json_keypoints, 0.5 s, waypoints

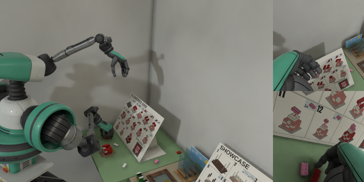R 551 -63 15, 2 1 -100, 47 -88 -1, 23, tips 15 21 124, 15 73 126, 7 44 74, -10 40 66, -22 39 60. L 509 -197 500, -27 -22 -94, -82 57 10, 45, tips 15 -17 124, 21 -77 125, 4 -77 125, -13 -77 122, -28 -80 109. Base. Camera -427 -862 878, 79 47 -38, 52 -85 3
{"right": {"points": [549.2, -64.7, 135.2, 541.0, -44.3, 15.4, 561.1, -81.7, 15.1], "thumb": [14.6, 20.8, 124.4], "index": [14.7, 73.1, 125.8], "middle": [6.5, 43.6, 73.8], "ring": [-10.1, 40.3, 66.3], "little": [-21.6, 38.7, 59.7]}, "left": {"points": [542.3, -170.4, 611.8, 482.9, -178.7, 502.9, 535.9, -215.4, 496.1], "thumb": [15.2, -17.1, 124.3], "index": [20.8, -77.1, 124.9], "middle": [3.7, -76.8, 125.0], "ring": [-12.9, -77.4, 121.7], "little": [-27.9, -79.6, 109.4]}, "base": [0.0, 0.0, 0.000]}

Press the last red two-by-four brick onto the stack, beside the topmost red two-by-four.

{"right": {"points": [549.6, -65.1, 133.1, 542.7, -47.3, 13.3, 559.8, -79.0, 13.0], "thumb": [14.5, 25.8, 124.4], "index": [14.7, 69.3, 125.8], "middle": [6.5, 43.7, 74.0], "ring": [-10.1, 40.4, 66.3], "little": [-21.4, 38.6, 59.9]}, "left": {"points": [542.3, -170.5, 611.8, 482.9, -178.7, 502.9, 536.0, -215.6, 496.1], "thumb": [15.1, -17.2, 124.3], "index": [20.8, -77.6, 124.8], "middle": [3.7, -76.7, 124.9], "little": [-28.0, -79.3, 109.3]}, "base": [-0.1, 0.0, 0.000]}
